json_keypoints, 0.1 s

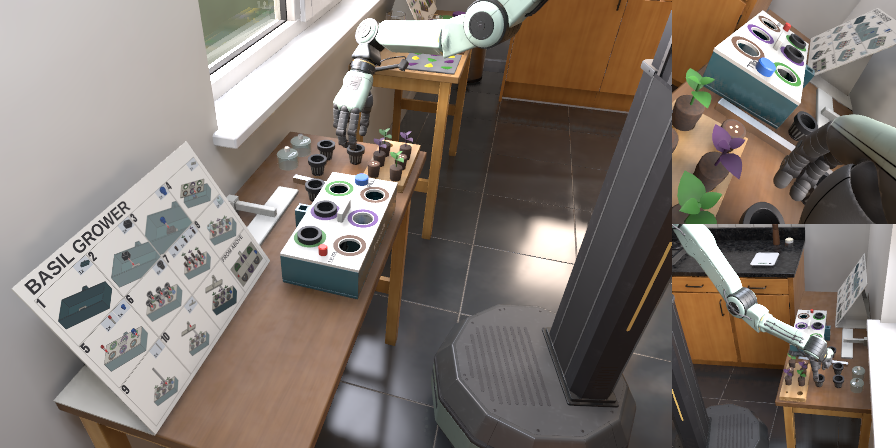R 555 -238 78, 0 0 -100, 43 90 0, 61, tips 19 16 148, 31 96 150, 8 96 150, -13 49 80. Base. Camera 539 1018 730, 5 -80 -60, -100 -5 -1
{"arm": {"points": [555.4, -238.3, 198.4, 537.8, -274.9, 78.4, 573.0, -201.6, 78.4], "thumb": [19.3, 16.0, 148.4], "index": [31.2, 96.4, 149.8], "middle": [8.0, 96.3, 149.8], "ring": [-13.3, 48.7, 80.0]}, "base": [0.0, 0.0, 0.000]}

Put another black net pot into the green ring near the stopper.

{"arm": {"points": [555.5, -238.2, 193.3, 537.9, -274.8, 73.3, 573.0, -201.7, 73.3], "thumb": [19.4, 15.5, 148.4], "index": [31.2, 96.6, 149.9], "ring": [-13.3, 48.7, 79.6]}}
